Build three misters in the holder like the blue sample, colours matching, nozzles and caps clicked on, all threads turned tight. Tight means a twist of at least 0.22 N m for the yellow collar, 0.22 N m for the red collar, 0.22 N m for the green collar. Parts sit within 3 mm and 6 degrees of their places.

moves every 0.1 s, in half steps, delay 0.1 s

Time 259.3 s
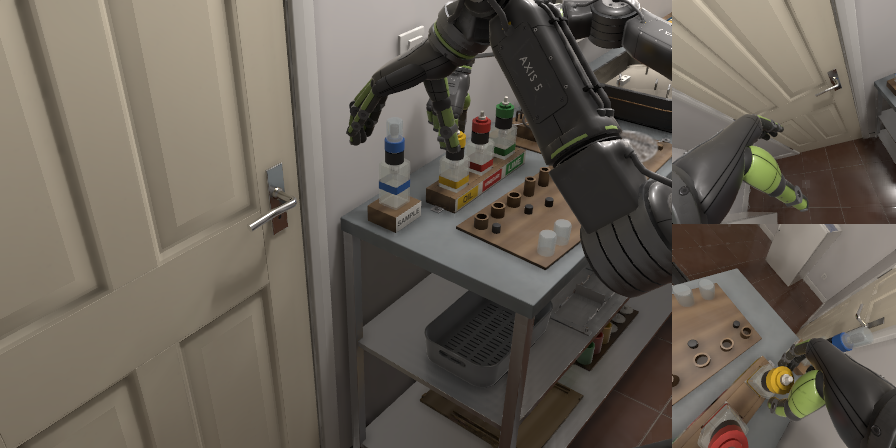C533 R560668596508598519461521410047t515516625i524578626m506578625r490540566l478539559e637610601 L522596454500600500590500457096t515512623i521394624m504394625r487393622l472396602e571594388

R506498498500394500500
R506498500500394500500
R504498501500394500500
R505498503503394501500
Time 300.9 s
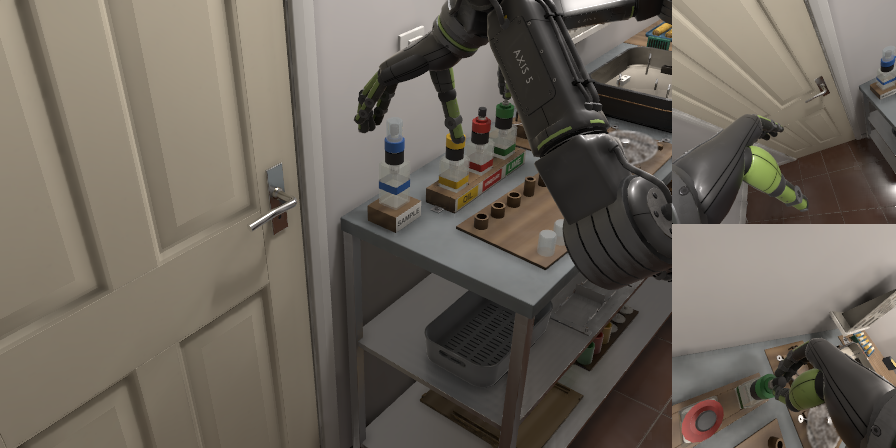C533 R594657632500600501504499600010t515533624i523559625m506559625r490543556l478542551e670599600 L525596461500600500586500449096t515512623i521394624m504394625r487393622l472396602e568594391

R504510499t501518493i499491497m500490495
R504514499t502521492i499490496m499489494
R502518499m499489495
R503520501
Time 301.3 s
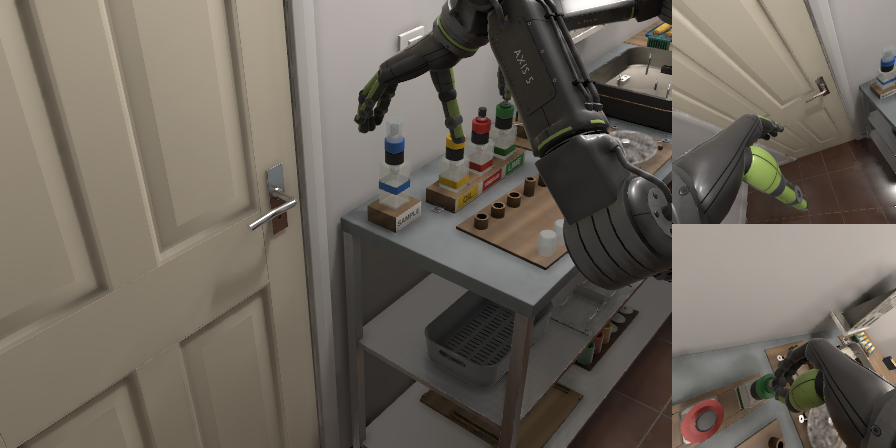C533 R594658632500600502504498600009t515534624i524558625m506558624r490543556l478542551e670599600 L525596460500600500586500449096t515512623i521394624m504394625r487393622l472396602e568594391

R504522501
R504522501
hold
R504514499
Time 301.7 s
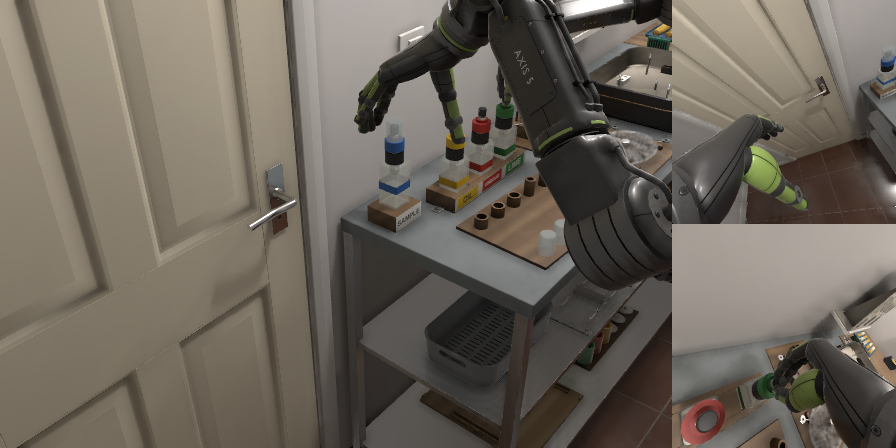C533 R594659632500600502504498600009t515534624i524557625m506558624r490543556l478542551e670600600 L525596460500600500586500449096t515512623i521394624m504394625r487393622l472396602e568594392

hold
R504508501
R504500501
R504494499
R504488499
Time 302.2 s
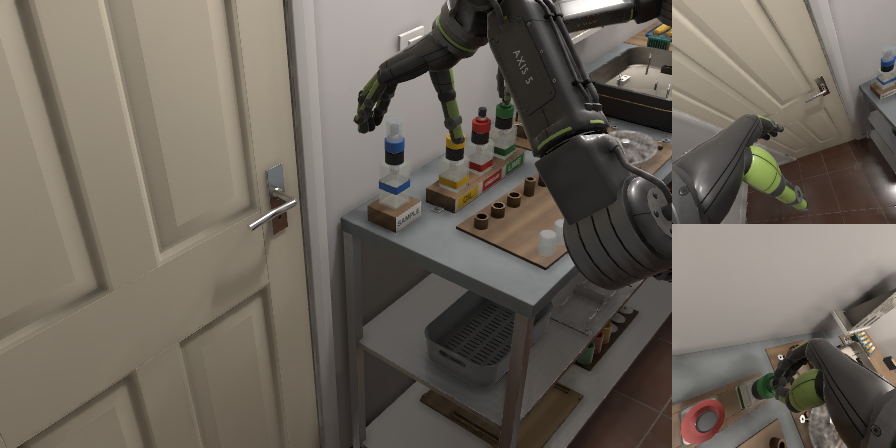C533 R594659632501600501504499600009t515534624i524557625m506558625r490543556l478542551e670600600 L525596461500600500586500449096t515512623i521394624m504394625r487393622l472396602e568594392

R504488499
hold
hold
hold
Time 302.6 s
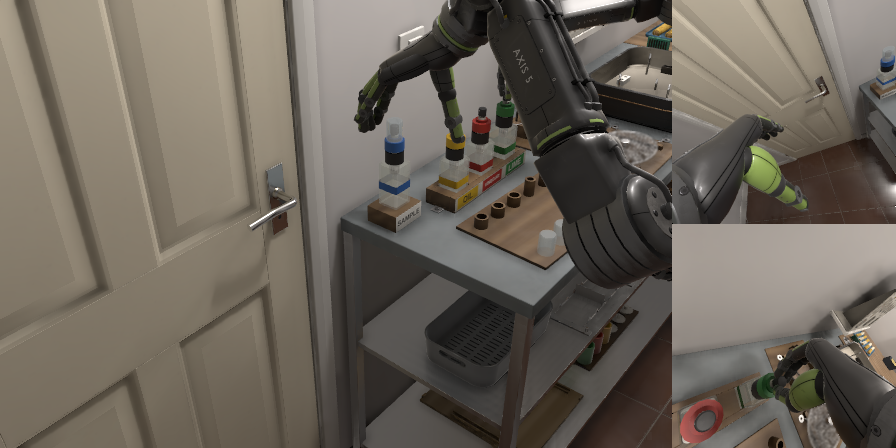C533 R594658632501600501504499600009t515534624i524557625m506558625r490543556l478542551e670599600 L525596461500600500586500449096t515512623i521394624m504394625r487393622l472396602e568594391

hold
R500500500
R502504499
hold
R504500499t502516495i498493498m500492497
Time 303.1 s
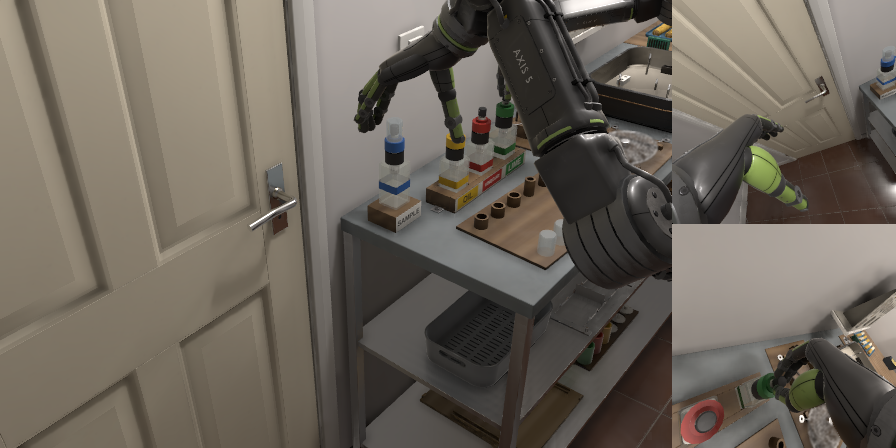C533 R594659632501600501504499600009t515534624i524557625m506558625r490543556l478542551e670599600 L525596461500600500586500449096t515512623i521394624m504394625r487393622l472396602e568594391

R502500499t501506499i499498500m500497499
Rt500499500i500501500m500501500
Rt500497500i500503500m500503500
Rt500495499i500505499m500505499
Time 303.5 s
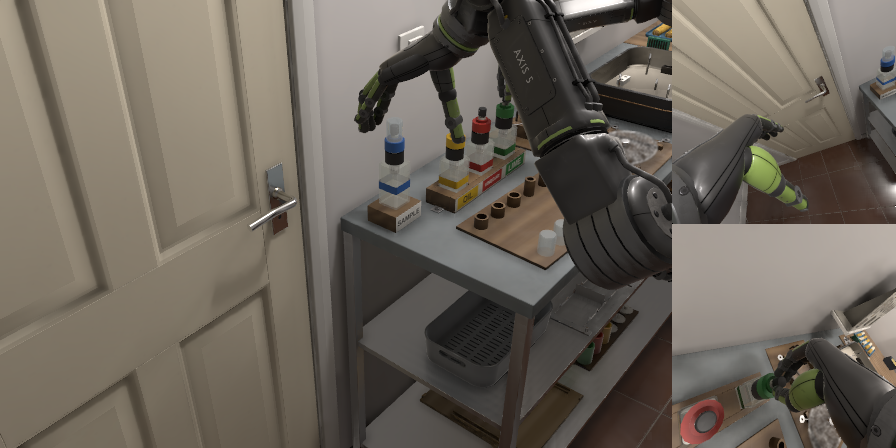C533 R594659632501600501504499600012t515532624i524559625m506559625r490543556l478542551e670599600 L525596461500600500586500449096t515512623i521394624m504394625r487393622l472396602e568594391

Rt500494500i500507500m500507500r500498503l500498504
Rt500496500r500499503l500499503
Ri500503501r500498506l501498506
R503494497t500495500i499506500m500506500r500499503l501500503
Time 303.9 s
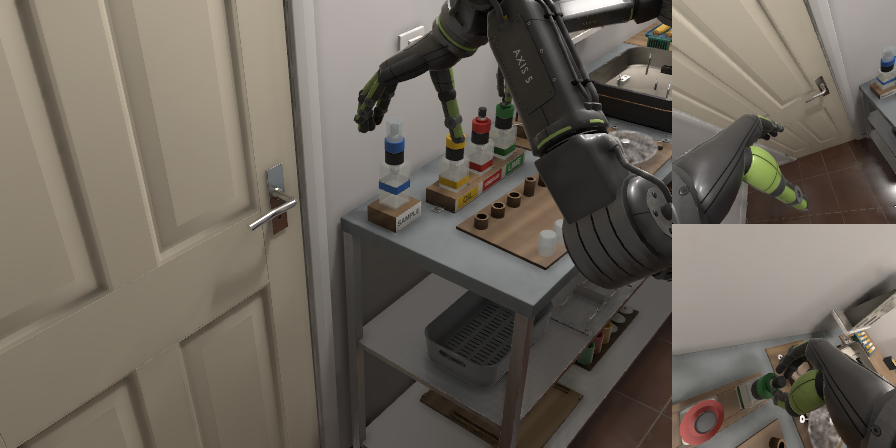C533 R594659632501600501504499600024t515527624i524566625m506566625r490542559l478540554e670600600 L525596461500600500586500449096t515512623i521394624m504394625r487393622l472396602e568594391

R504474492t500489500i499511500m500511500r500500502l500500503
R504456482r500500502l500500502
R508464449
R514484417r500500502
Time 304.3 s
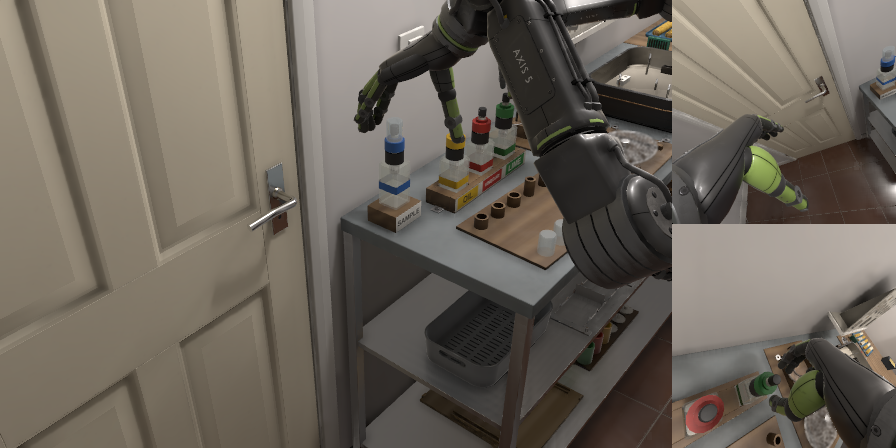C533 R595653629500600501504499600044t515518624i523576625m506576625r490541563l478540558e671598600 L525596461500600499586500449096t515512623i521394624m504394625r487393622l472396602e568594391

R517510406r500500502l501500501
R517530408
R515540408497500499500e486498496
R515542408r500499501l500499501e477494493
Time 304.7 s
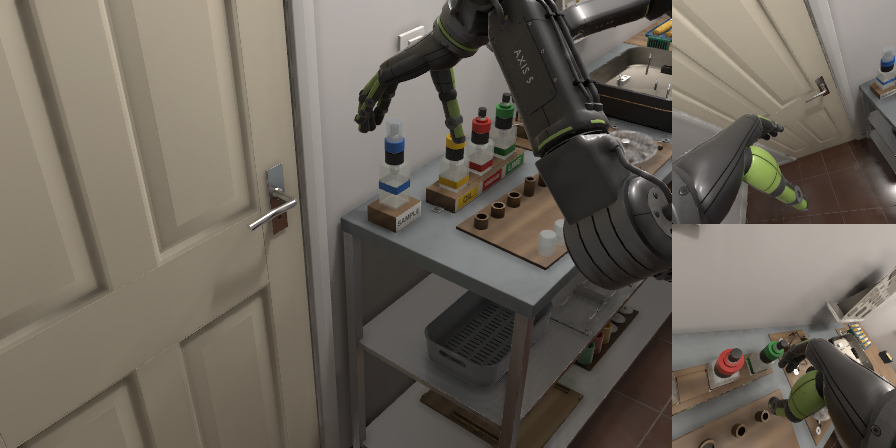C533 R598657609500600502504498600046t515516624i523577625m506577625r490541565l479540559e672596600 L525596461500600500586500449096t515512623i521394624m504394625r487393622l472396602e568594391

R516542410e470498493
R516542410r500499501e464506493
R516542410
R518540409
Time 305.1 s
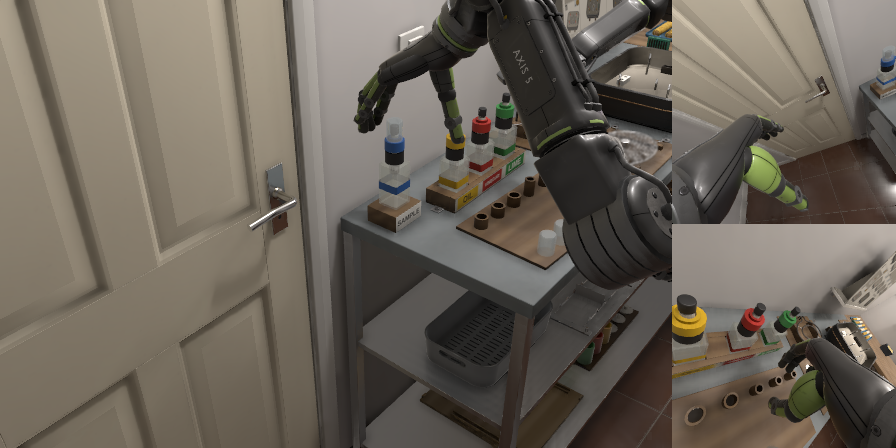C533 R601667589500600501504499600046t515516624i523577625m506577625r490540566l479539560e666596598 L525596461500600500586500449096t515512623i521394624m504394625r487393622l472396602e568594391

R516540410
R516540410
R516542410
R516542410
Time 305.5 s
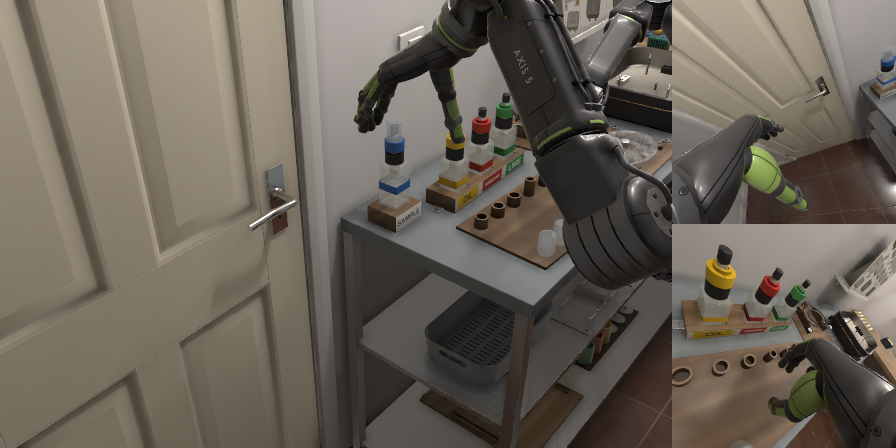C533 R605676569500600501504499600046t515516624i523577625m506577625r490540566l479539560e654598595 L525596461500600500586500449096t515512623i521394624m504394625r487393622l472396602e568594391

R515540413
R517536418e428524455
R514530434e443518462
R511520456
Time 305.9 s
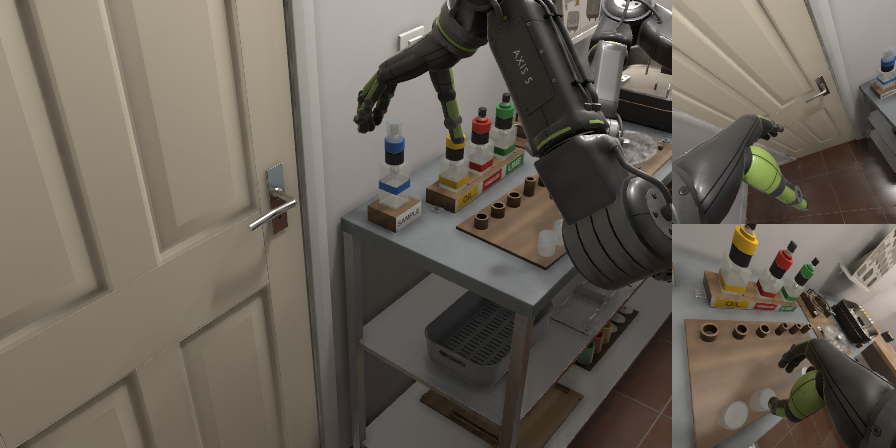C533 R608685550500600501504499600046t515516624i523577625m506577625r490540566l479539560e638603586 L525596460500600500586500449096t515512623i521394624m504394625r487393622l472396602e568594391

R507510478
hold
R503498501
hold
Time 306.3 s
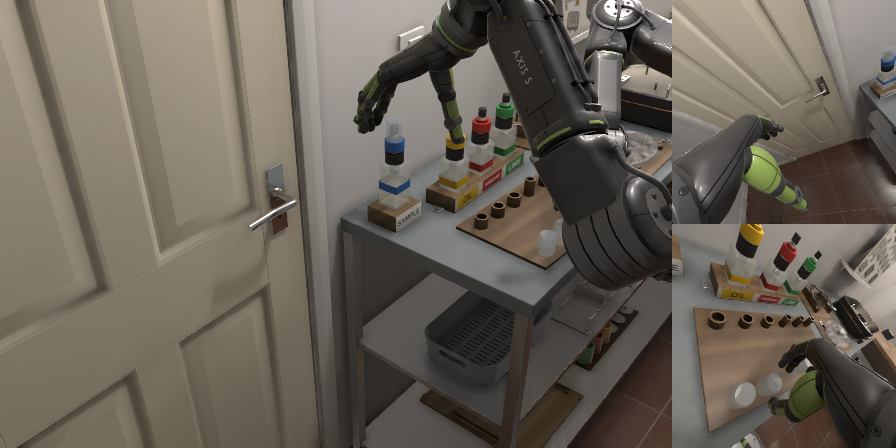C533 R608687546500600500504500600046t515516624i523577625m506577625r490540566l479539560e632606582 L525596461500600500586500449096t515512623i521394624m504394625r487393622l472396602e568594391

hold
hold
hold
hold
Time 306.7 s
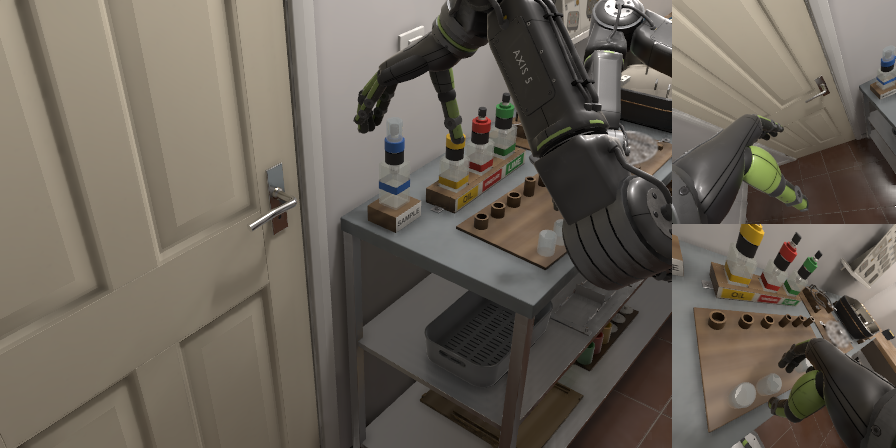C533 R608687546500600500504500600046t515516624i523577625m506577625r490540566l479539560e632606582 L525596460500600500586500449096t515512623i521394624m504394625r487393622l472396602e568594391

R503500503
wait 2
R503498501
hold
R503500501
R504512501t501507500i500497500m500497500r500500499l500501499
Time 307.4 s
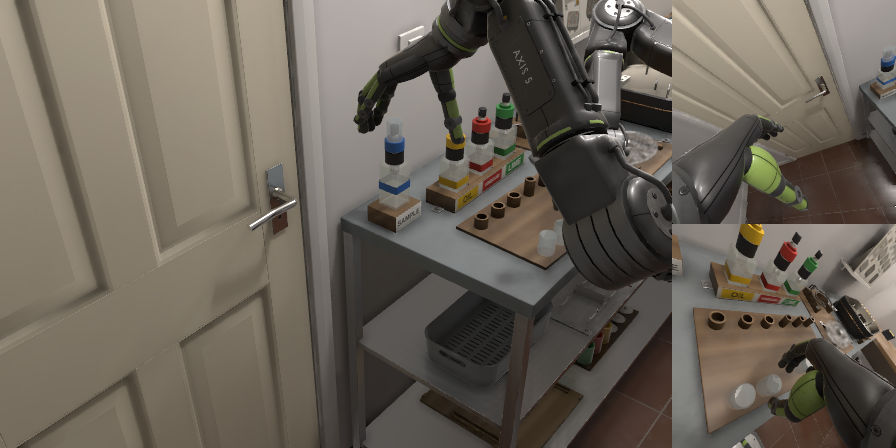C533 R608687546500600500504500600046t515516624i523577625m506577625r490540566l479539560e633606583 L525596461500600500586500449096t515512623i521394624m504394625r487393622l472396602e568594391

R505526503t500501500i501500500m501500500r500501500l500501500
R505534503t501510499i500495500m500495499r500500499l500500499
R503534501t500499500i500500501m500499500r500500501l501500500
R503530501i499500500
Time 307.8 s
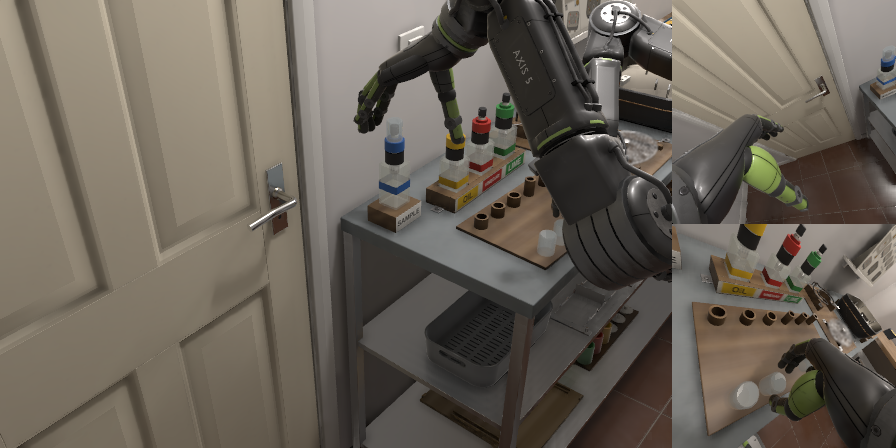C533 R609692547501600500504500600041t515520624i524575625m507576625r490540566l478539559e632609582 L525596460500600500586500449096t515512623i521394624m504394625r487393622l472396602e568594391

R504524501t500498501i500499500
R504514501m500499500
R502504499
hold
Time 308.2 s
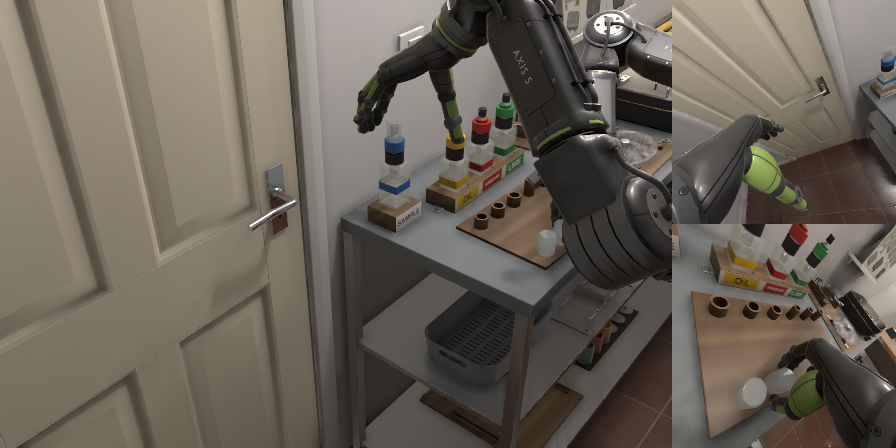C533 R609698547500600500504500600039t515520624i524573625m506574625r490540566l479539559e630613582 L525596461500600500586500449096t515512623i521394624m504394625r487393622l472396602e568594391

R503498501
Rt500505500i500495500m500496500
hold
Rt500505500i500495500m500496500
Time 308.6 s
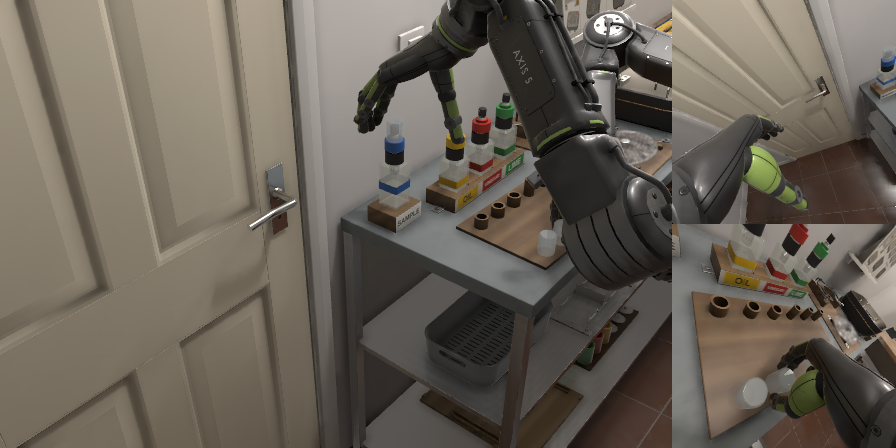C533 R609698547500600500504500600033t515523625i524571625m506571625r490540566l479539559e630613582 L525596460500600500586500449096t515512623i521394624m504394625r487393622l472396602e568594391

Rt500501500i500499500m500496500
Rm500496501
Rt500502499i500498499m500501500
Rt501513497i499493498m500497498r500500499l500500499
Rt502524493i499489497m500492496r500500497l500500497
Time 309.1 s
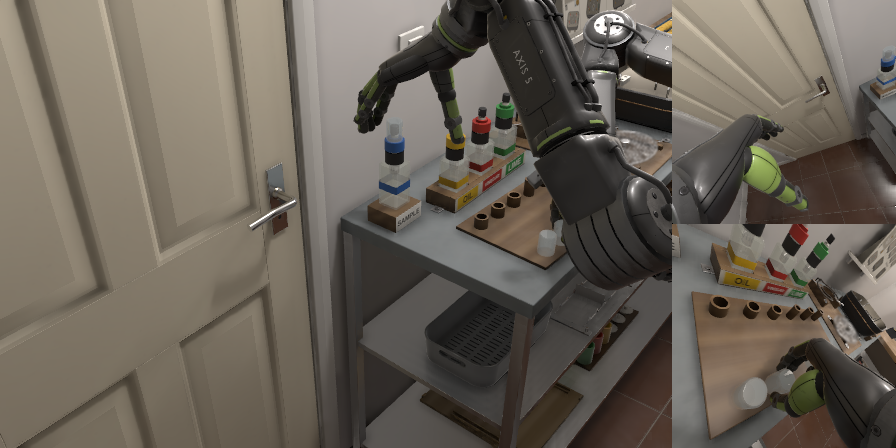C533 R609698547500600500504500600030t515524625i524569625m506569626r490540566l479539559e630613582 L525596461500600500586500449096t515512623i521394624m504394625r487393622l472396602e568594391

R501496502t503530490i498485496m499487495
R497476505501502502500r500500497
R491454511t502527491r500500497l501500498
R475440527501500502500l501501498
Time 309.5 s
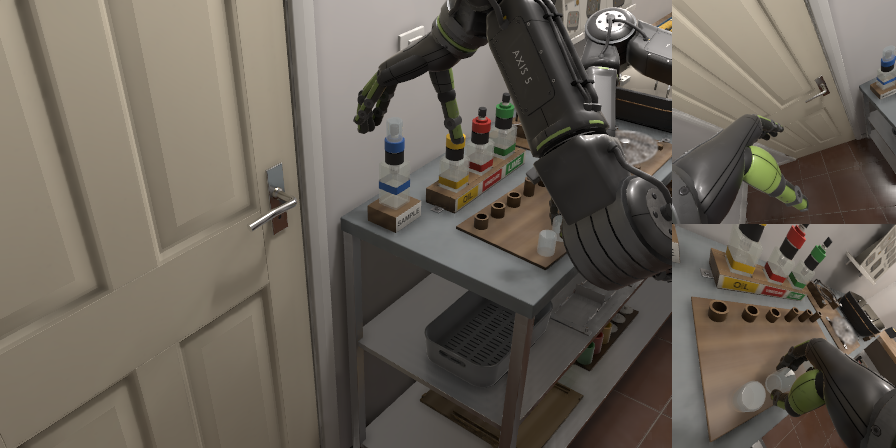C533 R608695547500600500505500600026t515527624i524568625m505568625r490540563l479539556e631612582 L525596461500600500586500449096t515512623i521394624m504394625r487393622l472396602e568594391

R458436546503498503500r500500497l501501498
R449438555503500503500r500500497l500500498
R448440558503500503500
R446442558504500505500r500501497l500500498
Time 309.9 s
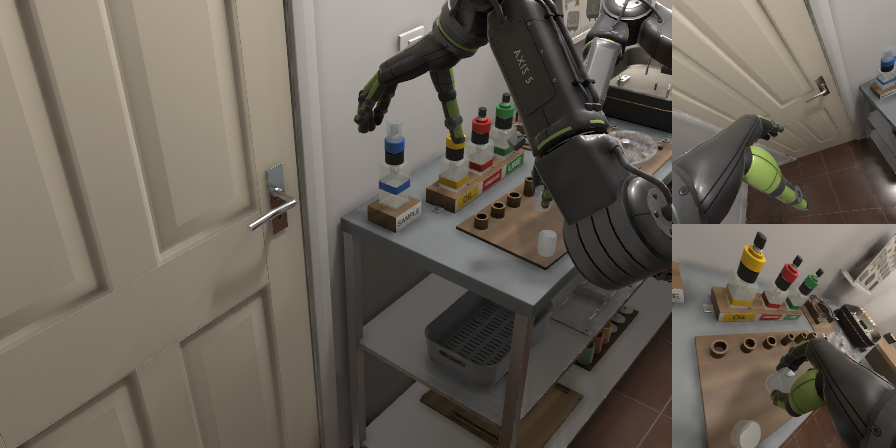C533 R598681557498600502505498600026t515527624i524568625m505568625r490540559l479540554e637603586 L525596461500600500586500449096t515512623i521394624m504394625r487393622l472396602e568594391

R446442558504500505500
R448442558504500505500e517472501
R448442558504500505500r499501499l500501499
R448442558504500505500
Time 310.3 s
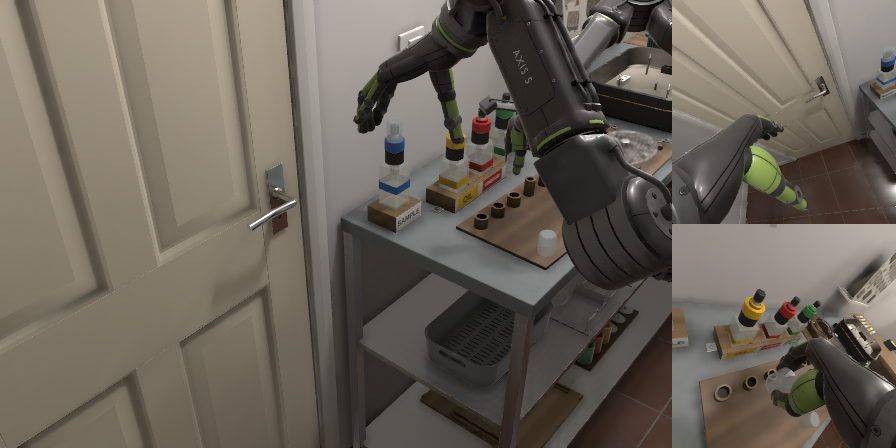C533 R585669570495600505505496600026t515527624i524568625m505568625r491541557l479540552e643596587 L525596461500600500586500449096t515512623i521394624m504394625r487393622l472396602e568594391

R446442558504500505500
R448444558504500505500r500502499l500501499
R451446555504500505500
R462456543
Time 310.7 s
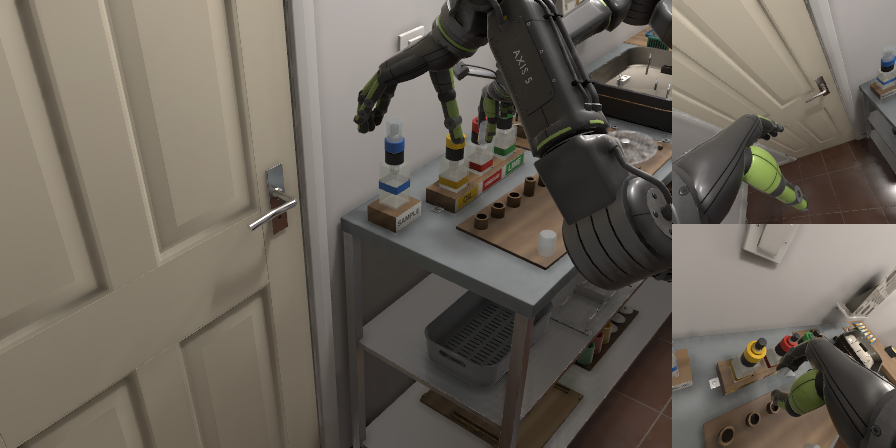C533 R573657583493599507505493600026t515527624i524568625m505568625r490542556l478542551e643593586 L525596461500600500586500449096t515512623i521394624m504394625r487393622l472396602e568594391

R475470527503500503500
R490484514
hold
hold
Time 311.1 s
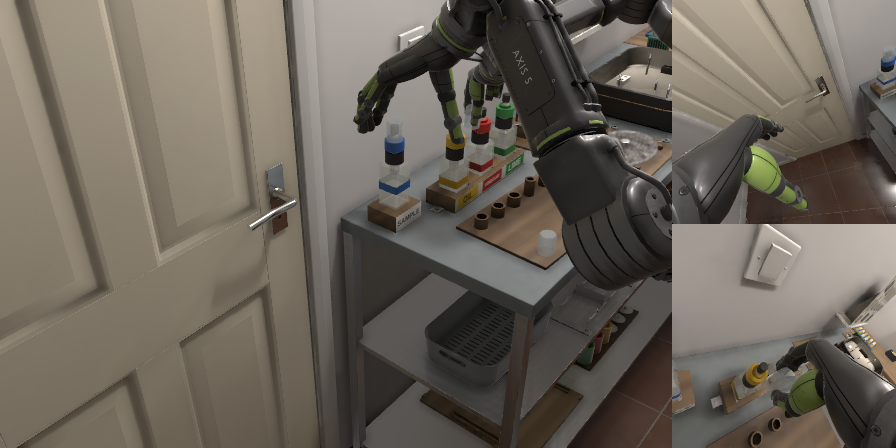C533 R567651588491599508505492600026t515527624i524568625m505568625r490543556l478542551e642592585 L525596460500600500586500449096t515512623i521394624m504394625r487393622l472396602e568594391

hold
hold
R488498515501500502500
R474498528503500503500
R472502529
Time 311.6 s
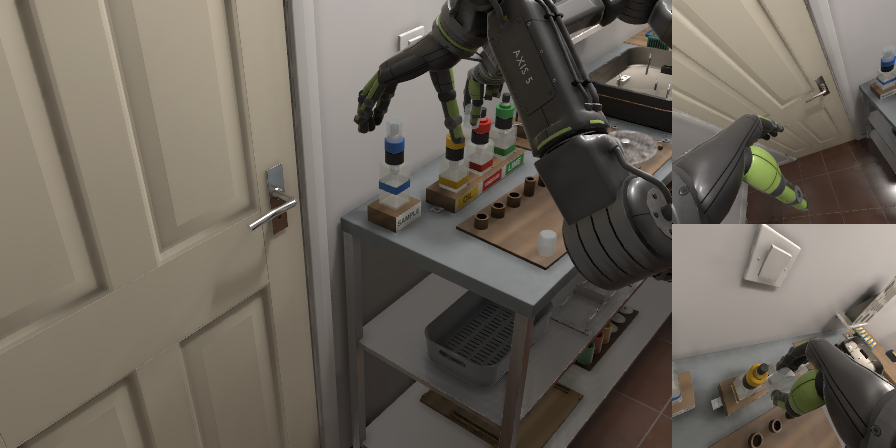C533 R566651589491599509505492600026t515527624i524568625m505568625r490543556l478542551e642592585 L525596460500600500586500449096t515512623i521394624m504394625r487393622l472396602e568594391

R480506522
R491514511501498502500
R501522504
R505524503
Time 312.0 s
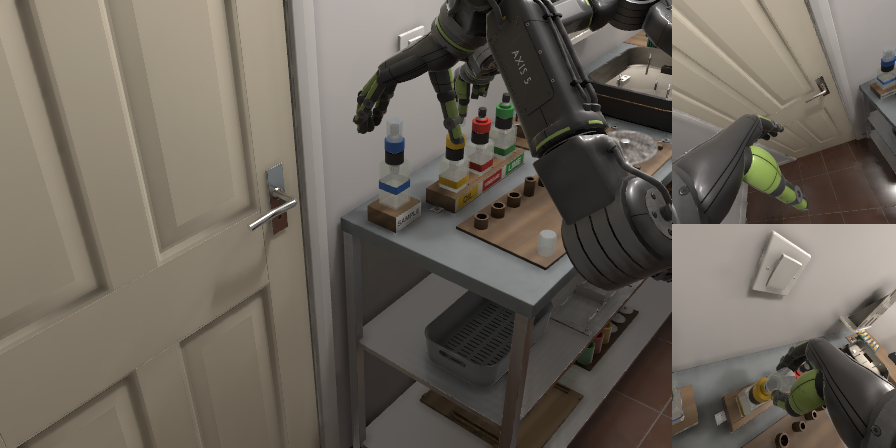C533 R561653594490599510505491599026t515527624i524568625m505568625r490543556l478542551e639595584 L524596461500600500586500449096t515512623i521394624m504394625r487393622l472396602e568594391

R504522501
R503516501
R503508501
R503502501
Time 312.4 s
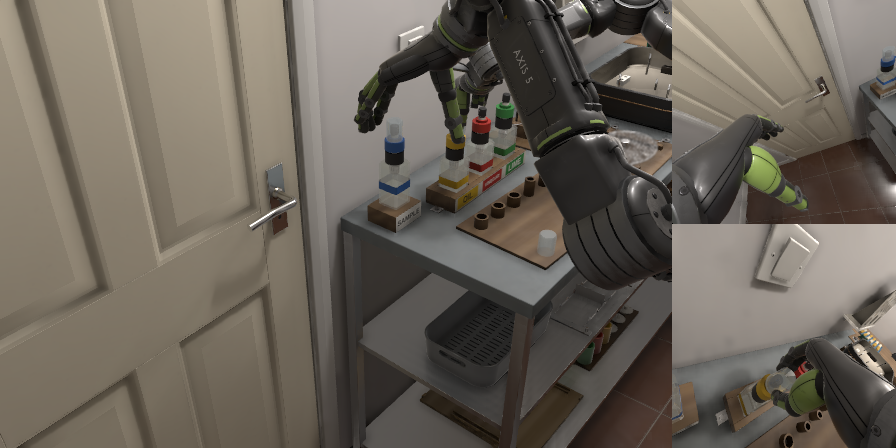C533 R561658594489599510504490599026t515527624i524568625m505568625r490543556l478542551e638597584 L525596461500600500586500449096t515512623i521394624m504394625r487393622l472396602e568594391

R501500502
R499500504497500499500
R501502504496500495500
R501502504493502492500
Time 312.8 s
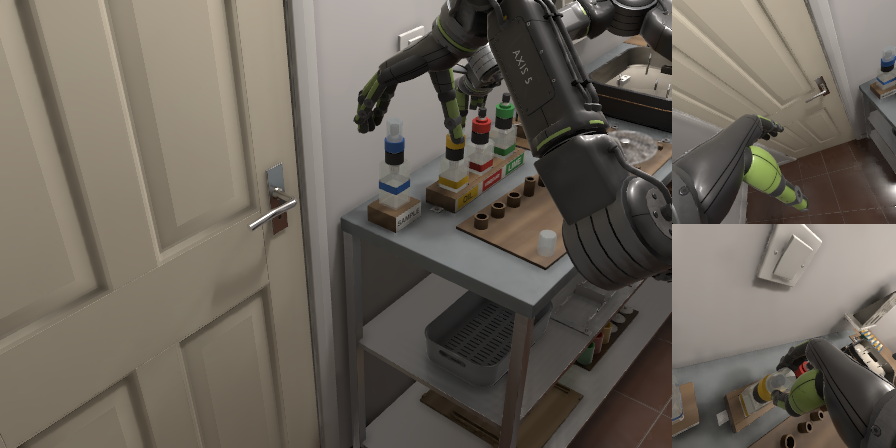C533 R561659594490599509504491600026t515527624i524568625m505568625r490543556l478542551e638597584 L525596460500600500586500449096t515512623i521394624m504394625r487393622l472396602e568594391

R499502503490500489500
R499500503490500491500
R501500502494500494500
hold
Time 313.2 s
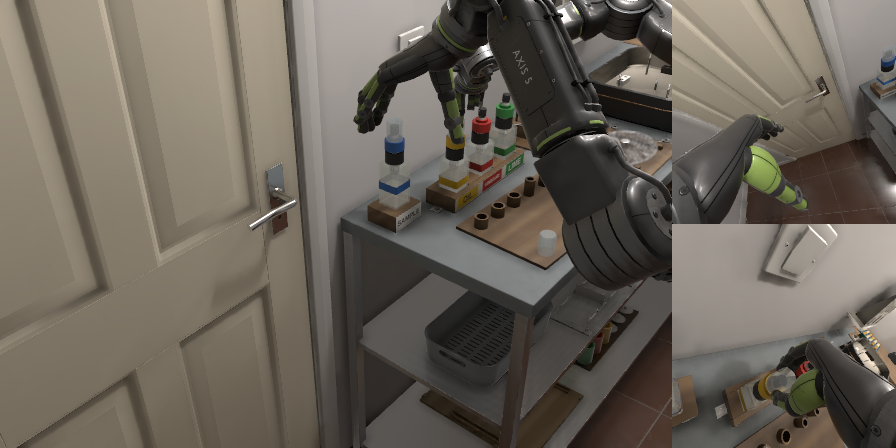C533 R560660595497600503505497600026t515527624i524568625m505568625r490543556l478542551e636599583 L525596460500600500586500449096t515512623i521394624m504394625r487393622l472396602e568594391

hold
hold
hold
R503504501
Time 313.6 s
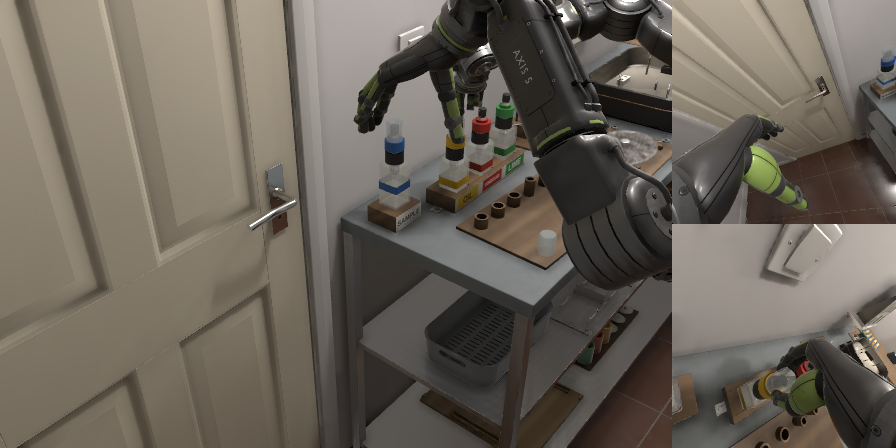C533 R560660595499600502504498600026t515527624i524568625m505568625r490543556l478542551e635599583 L525596461500600500586500449096t515512623i521394624m504394625r487393622l472396602e568594391

R504510501
R504514501
R504518501
R503518501
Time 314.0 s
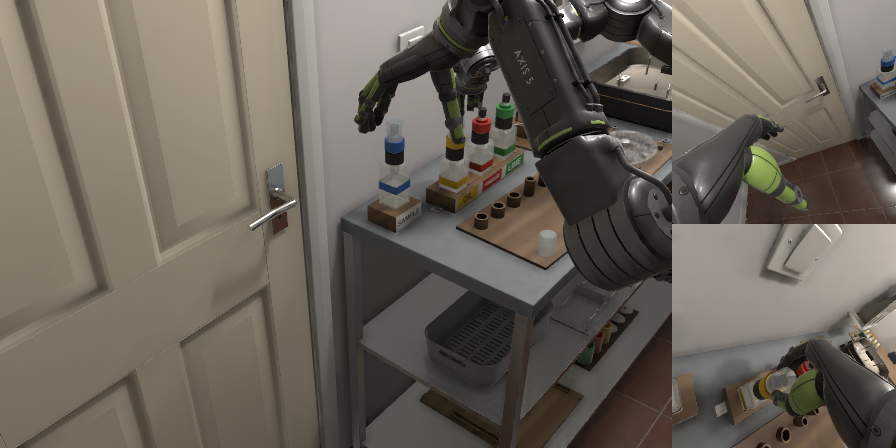C533 R560660595498600502504498600026t515527624i524568625m505568624r490543556l478542551e635599583 L525596460500600500586500449096t515512623i521394624m504394625r487393622l472396602e568594391

R503518501
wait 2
R504510501
R504502501
R504494501i498485496m501488496
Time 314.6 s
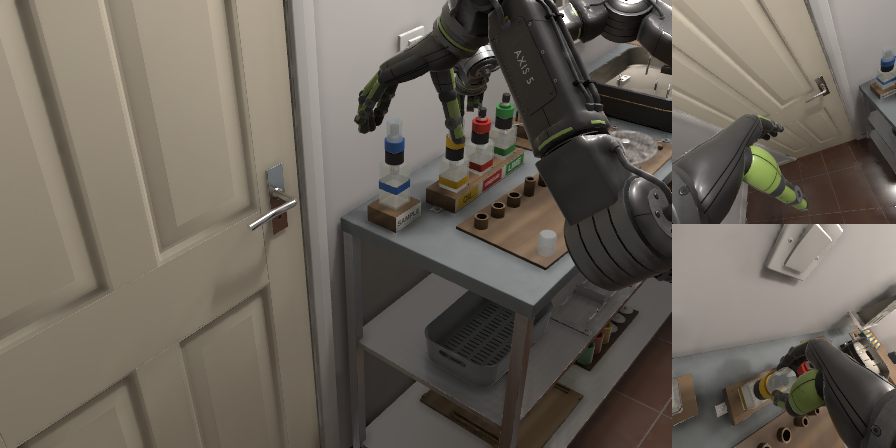C533 R560660595498600502504498600026t515527624i524568625m505568624r490543556l478542551e635600583 L525596460500600500586500449096t515512623i521394624m504394625r487393622l472396602e568594392

R504488501
R504488501
hold
hold
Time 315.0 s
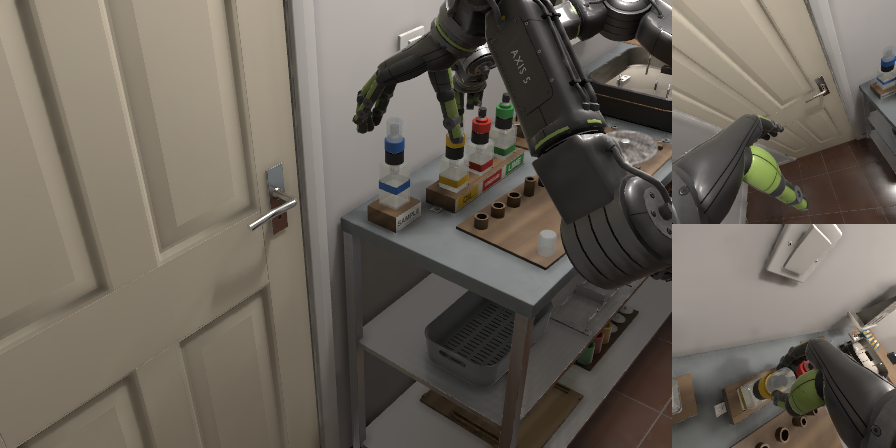C533 R560659595499600502504498600026t515527624i524568625m507568625r490543556l478542551e636599583 L524596461500600499586500449096t515512623i521394624m504394625r487393622l472396602e568594391

hold
R503496501
hold
hold
